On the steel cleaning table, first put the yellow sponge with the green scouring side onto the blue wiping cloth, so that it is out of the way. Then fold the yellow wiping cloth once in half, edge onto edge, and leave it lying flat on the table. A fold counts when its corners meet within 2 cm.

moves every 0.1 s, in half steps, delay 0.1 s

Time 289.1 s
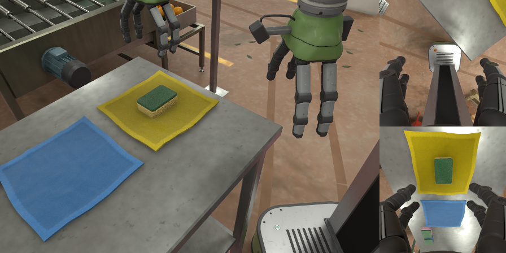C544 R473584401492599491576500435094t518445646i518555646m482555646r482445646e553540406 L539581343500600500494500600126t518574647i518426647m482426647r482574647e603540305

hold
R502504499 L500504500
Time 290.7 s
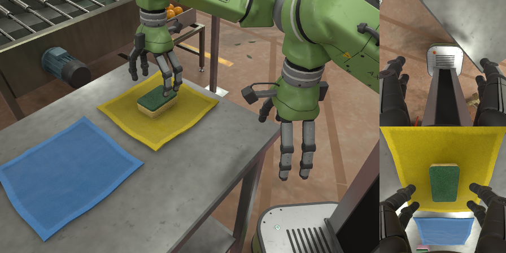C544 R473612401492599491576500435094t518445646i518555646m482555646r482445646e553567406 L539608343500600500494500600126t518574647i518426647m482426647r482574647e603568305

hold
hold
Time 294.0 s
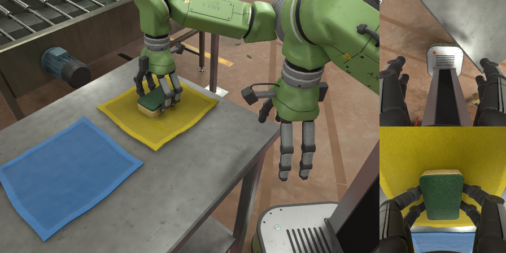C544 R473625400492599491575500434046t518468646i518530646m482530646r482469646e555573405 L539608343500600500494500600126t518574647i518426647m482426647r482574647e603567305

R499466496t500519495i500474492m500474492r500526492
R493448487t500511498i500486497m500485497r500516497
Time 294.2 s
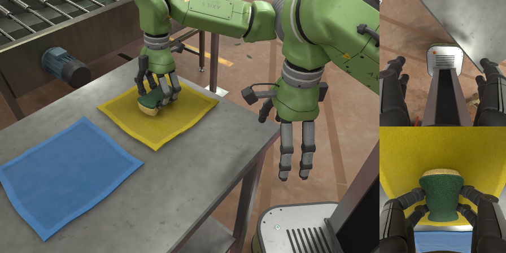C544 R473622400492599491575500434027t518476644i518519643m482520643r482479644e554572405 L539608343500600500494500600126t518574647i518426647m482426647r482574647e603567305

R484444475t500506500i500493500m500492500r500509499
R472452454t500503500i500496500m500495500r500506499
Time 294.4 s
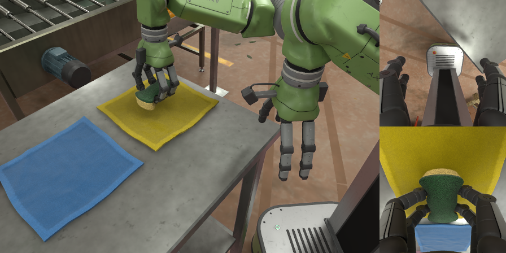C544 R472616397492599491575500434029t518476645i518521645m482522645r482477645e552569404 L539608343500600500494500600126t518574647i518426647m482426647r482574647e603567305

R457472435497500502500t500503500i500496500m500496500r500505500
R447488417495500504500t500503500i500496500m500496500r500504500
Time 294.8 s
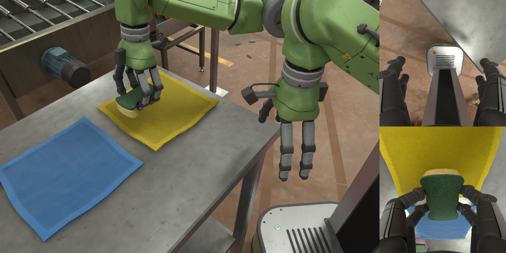C544 R459613379491599488575499434038t518472647i518526647m482527647r482473647e542564398 L539608343500600500494500600126t518574647i518426647m482426647r482574647e603567305

R440498407495500506500t500503499i500496499m500496499
R443498408495500506500i500496499r500505499
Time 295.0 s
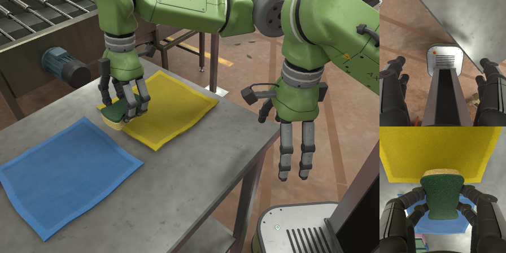C544 R452613369489599487575500434040t518471647i518528647m482528647r482472647e536561394 L539608343500600500494500600126t518574647i518426647m482426647r482574647e603567305

R444498412495500506500m500495499r500505499
R453506425t500503500i500495499
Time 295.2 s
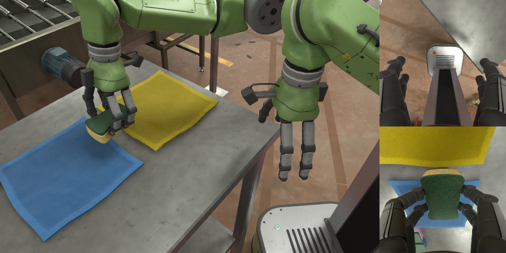C544 R448613362488598486575500434041t518471647i518529648m482529648r482471647e530557389 L539608343500600500494500600126t518574647i518426647m482426647r482574647e603567305

R463512443496500505500m500495499r500505499
R476526460
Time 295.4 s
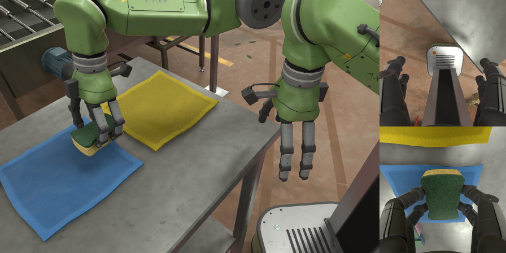C544 R444614355487598485575500434043t518470647i518529648m482529648r482471647e526553386 L539608343500600500494500600126t518574647i518426647m482426647r482574647e603567305

R485536476
R493544487
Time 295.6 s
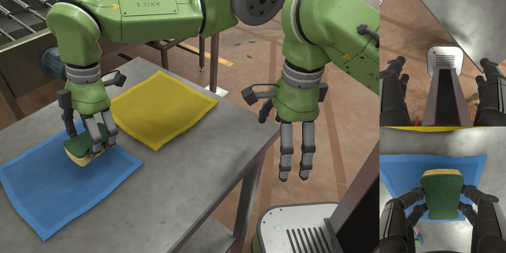C544 R442618352487598485575500434043t518470648i518529648m482529648r482470647e524551384 L539608343500600500494500600126t518574647i518426647m482426647r482574647e603567305

R496544495
R499534498r500505499
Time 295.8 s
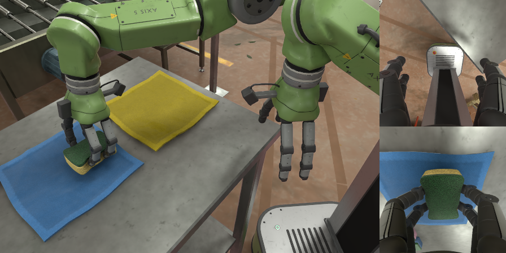C544 R441624352486598484575500434043t518470648i518529648m482529648r482470647e523550383 L539608343500600500494500600126t518574647i518426647m482426647r482574647e603567305

hold
hold
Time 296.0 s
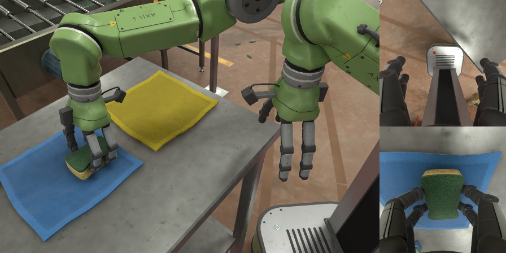C544 R441625351486598484575500434043t518470648i518529648m482529648r482470647e522550383 L539608343500600500494500600126t518574647i518426647m482426647r482574647e603567305

hold
R504500502
hold
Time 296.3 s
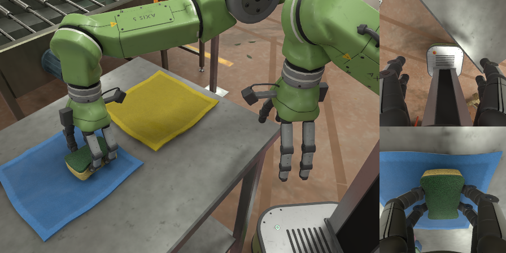C544 R441625351486598484575500434043t518470648i518529648m482529648r482470647e523550383 L539608343500600500494500600126t518574647i518426647m482426647r482574647e603567305

R504500502
R505500504
Ri500495499
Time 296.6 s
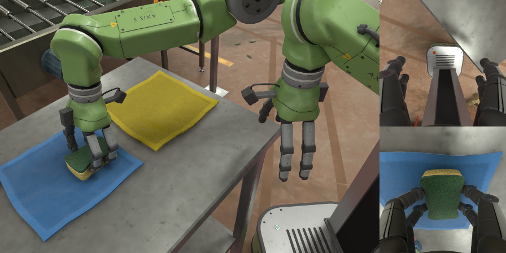C544 R441625352486598484575500434043t518470648i518529648m482529648r482470647e523550383 L539608343500600500494500600126t518574647i518426647m482426647r482574647e603567305

hold
hold
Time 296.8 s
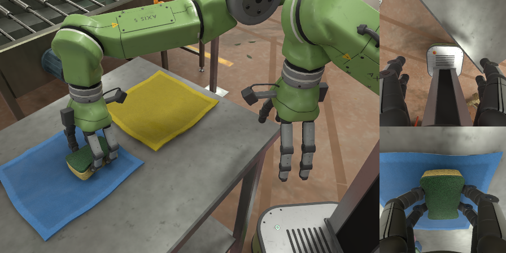C544 R441625352486598484575500434044t518470648i518530648m482529648r482470647e523551384 L539608343500600500494500600126t518574647i518426647m482426647r482574647e603567305

Ri500494499
Re498506501
hold
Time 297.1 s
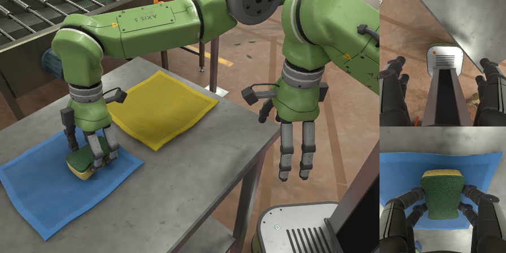C544 R441625352486598484575500434044t518470648i518530648m482529648r482470647e523551384 L539608343500600500494500600126t518574647i518426647m482426647r482574647e603568305

R503500500 Lt500498500i500502500m500502500r500498500
Rt500501499i500498499m500498499r500502499 L503496500t500493500i500507500m500507500r500493500
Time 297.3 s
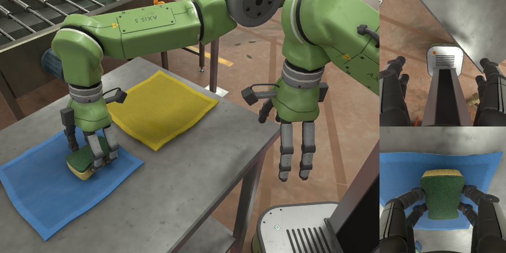C544 R441625352486598484575500434044t518470648i518530648m482529648r482470647e523552384 L539608343500600500494500600126t518574647i518426647m482426647r482574647e603568305

R503502500t500493500i500507500m500507500r500493500 Lt500488500i500512500m500512500r500488500
R503500500t500486499i500514499m500514499r500486499 Lt500489500i500511500m500511500r500489500
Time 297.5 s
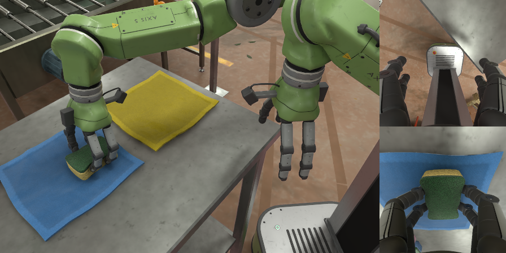C544 R441625352486598484575500434050t518467647i518533648m482532648r482467647e523551384 L539608343500600500494500600118t518567647i518433647m482433647r482567647e603567305

R503494500t500487499i500514499m500514499r500487499 Lt500491500i500511500m500511500r500489500
R504478502t500489499i500512499m500512499r500489499 Lt500494500i500511500m500511500r500489500
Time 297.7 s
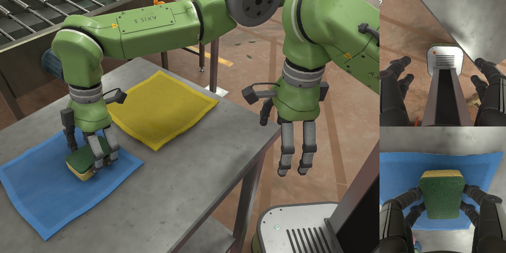C544 R441625352486598484575500434068t518457647i518541647m482541647r482458647e523551384 L539608343500600500494500600104t518560647i518440647m482440647r482560647e603567305

R506458505498500501500t500496500i500505500m500505500r500495500 L501498502t500495500i500511500m500511500r500489500
R511442515r500499500 L497500510500504500500t500495500i500511500m500511500r500489500e487508507
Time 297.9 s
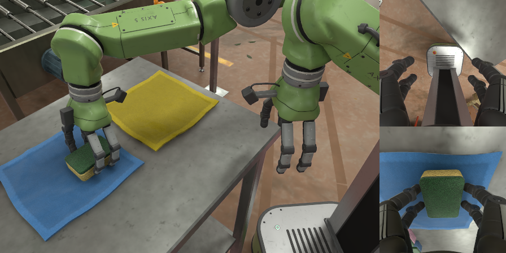C544 R441621352486598484575500434078t518453646i518547647m482547647r482453647e524553384 L539608343500600500494500600094t518557647i518447647m482447647r482553647e603567305

R513436525t500501500m500499500 L492502520498508501500t500494500i500511500m500511500r500489500
R516452533503488500500t500501500i500499500 L488504528498510501500t500492500i500511500m500511500r500489500
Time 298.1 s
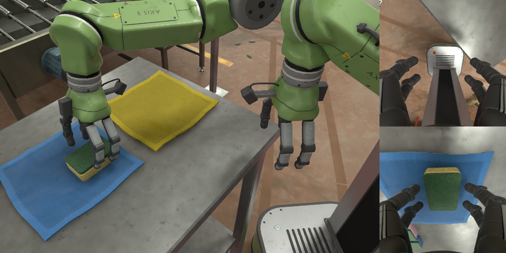C544 R442616354485598484575500434077t518453647i518547647m482547647r482453647e526553386 L539608344500600500496500600087t518554647i518452647m482452647r482548647e601568306

R519478540504474499500 L488504531500512500500t500491500i500512500m500512500r500488500
R520494552506466501500 L483504537500514500500t500491500i500512500m500512500r500488500
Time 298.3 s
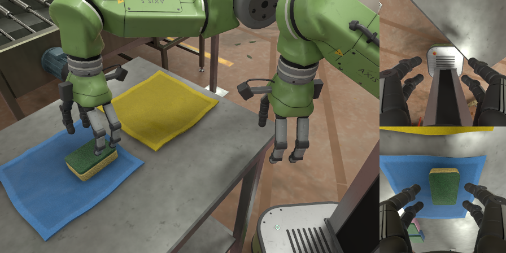C544 R444612357486598484579501438076t518454647i518546647m482546647r482454647e527555388 L537609347500600499499501600075t518549647i518458647m482458647r482542647e598569308

R523500562506464501500 L479506545498516501500t500491500i500512500m500512500r500488500
R527502567506464501500 L476508552500518503500t500492500i500511500m500511500r500489500
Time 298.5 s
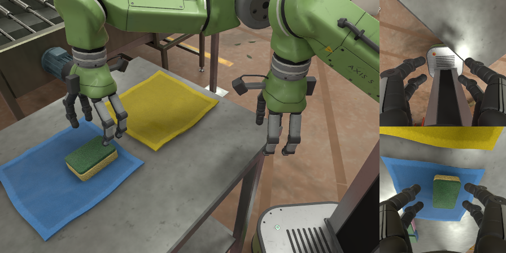C544 R446612363487598484586503449076t518454647i518546647m482546647r482454647e529557391 L535609351500600499505501600062t518544647i518465647m482465647r482535647e595569311

R528502569506464501500 L477508554500520503500t500490500i500506500m500506500r500494500
R529502568507464503500 L477508554500520503500t500488500i500505500m500505500r500495500
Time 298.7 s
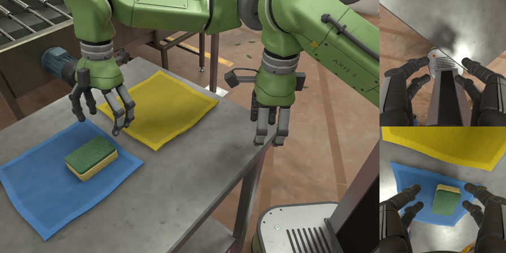C544 R448612370489598484592504461076t518454647i518546647m482546647r482454647e532559394 L532610357500600498512502599051t518538647i518472647m482472647r482528647e591569314

R529502568507464503500 L477508554498520501500t500488500
R528502566506462501500 L474508553498520501500t500495499i500510498m500510498r500490498
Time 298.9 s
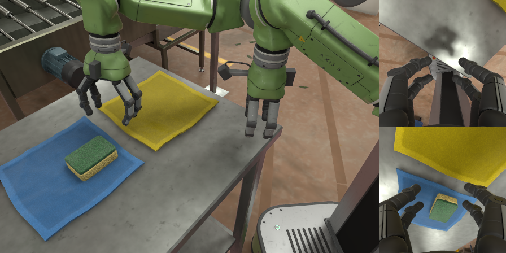C544 R451612377490598485596506474076t518454647i518546647m482546647r482454647e535561398 L530611363499600498519503598041t518531647i518474647m482474647r482526647e587569318

R527502567506462501500 L474508553501520502500t500498500i500501500m500501500r500499500
R527502567506464501500 L476508552501520502500t500498500i500499500m500499500r500501500
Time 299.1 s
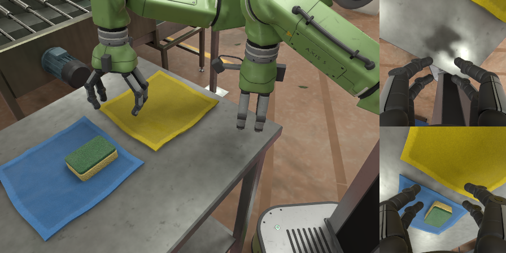C544 R454613385491599486599507487076t518454647i518546647m482546647r482454647e537561401 L527612368499600496526504596033t518527647i518478646m482478646r482522646e583569322

R529502568507464503500 L476508552500520503500t500498500
R529502568507462503500 L476508552500520503500
